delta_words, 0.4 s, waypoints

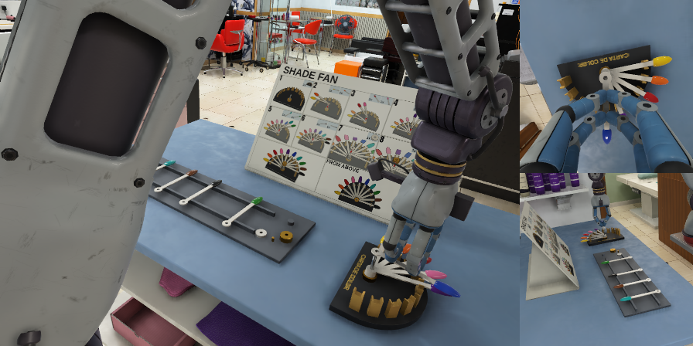R 247 352 398, 0 100 0, 67 0 74, 0, tips 18 -4 146, 18 6 146, -18 6 146, -18 -7 146. Base. Camera 437, 3 48 88, 100 -6 0

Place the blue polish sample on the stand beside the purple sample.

R left 1 down 7t500523486i500467478m500467478r500533479
